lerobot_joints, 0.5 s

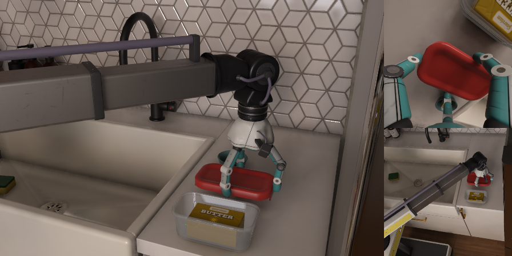R joints -46 183 185 0 -90 -134, 607 585 53, -1 0 -100, -100 -1 1, 107, tips 0 -61 147, 54 30 147, -54 30 147. Torso joints 730. Camera 773 -163 495, -34 86 -39, 93 37 0
{"j1.pos": -46.3, "j2.pos": 183.1, "j3.pos": 185.4, "j4.pos": 0.3, "j5.pos": -90.2, "j6.pos": -134.4, "grip.pos": 75, "thumb_x.pos": 0.0, "thumb_y.pos": -61.5, "thumb_z.pos": 147.4, "index_x.pos": 54.1, "index_y.pos": 29.7, "index_z.pos": 147.1, "middle_x.pos": -53.9, "middle_y.pos": 29.6, "middle_z.pos": 147.2, "t1.pos": 729.5}

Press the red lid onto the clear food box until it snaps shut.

{"j1.pos": -46.4, "j2.pos": 183.4, "j3.pos": 185.7, "j4.pos": 0.3, "j5.pos": -90.2, "j6.pos": -134.4, "grip.pos": 65, "thumb_x.pos": 0.0, "thumb_y.pos": -49.6, "thumb_z.pos": 147.6, "index_x.pos": 32.7, "index_y.pos": 20.2, "index_z.pos": 146.9, "middle_x.pos": -32.5, "middle_y.pos": 20.1, "middle_z.pos": 147.0, "t1.pos": 768.2}
